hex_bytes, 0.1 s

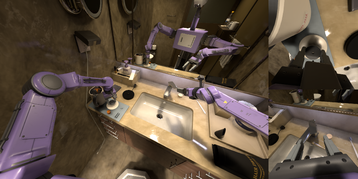R 358 444 476, -9 57 81, 99 0 11, 65. L -192 598 490, 0 100 0, 86 0 50, 49. Base. Head 7 43. Camera 1472, 0 68 73, 100 0 0

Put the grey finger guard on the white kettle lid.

8008008008008008004FD80180181B800800800958800800800800800
